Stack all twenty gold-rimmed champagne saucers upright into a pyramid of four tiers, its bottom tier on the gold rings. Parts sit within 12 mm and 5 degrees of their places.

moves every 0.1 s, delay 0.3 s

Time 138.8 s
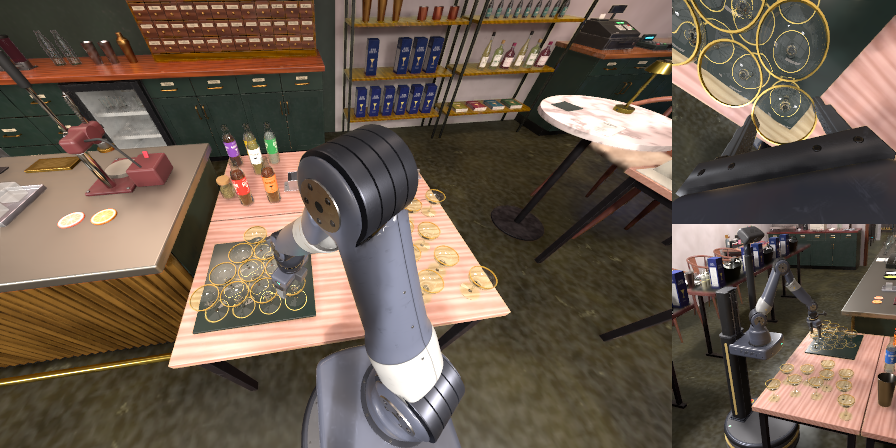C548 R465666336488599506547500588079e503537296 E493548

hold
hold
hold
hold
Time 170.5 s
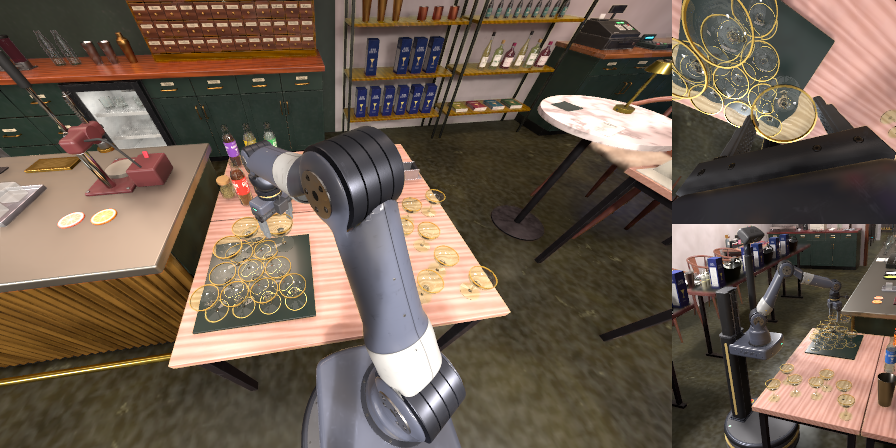C548 R455631366500600500559499581082e503541303 E493548

R487503491
R493501495
hold
R501499499
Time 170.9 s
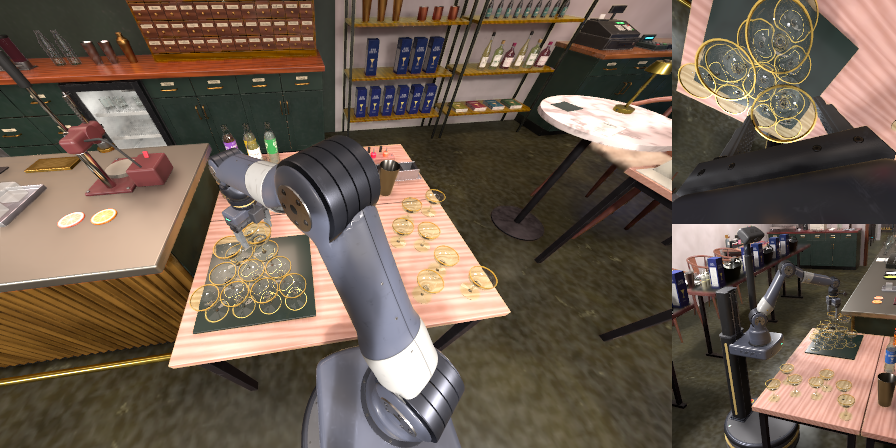C548 R442632358500600500555500584082e497542301 E493548

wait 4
R502499500
hold
hold
hold
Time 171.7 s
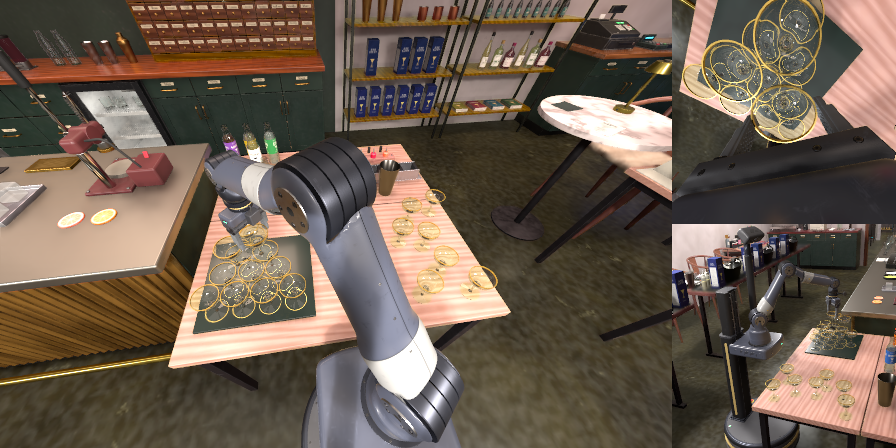C548 R440633357500600500555500584082e496543301 E493548

R502506499
R502513500
R502518500
R501519500
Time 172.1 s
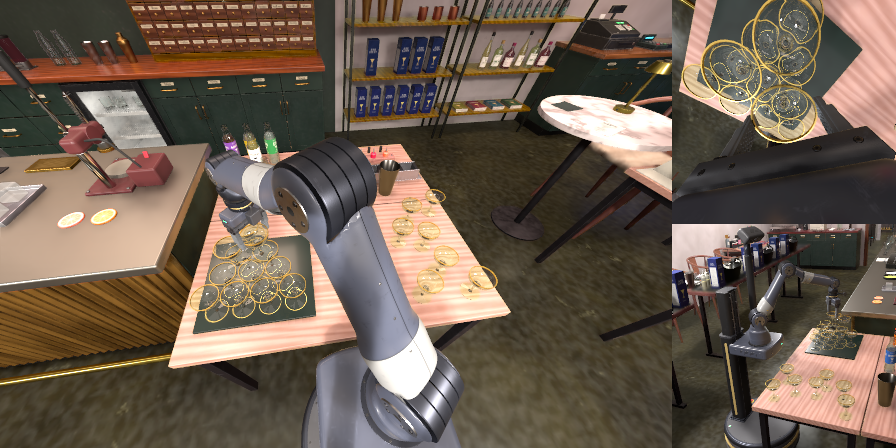C548 R440633358500600500555500584082e496543301 E493548

R501515499
R501509499
R501504499
R501502500500500500512
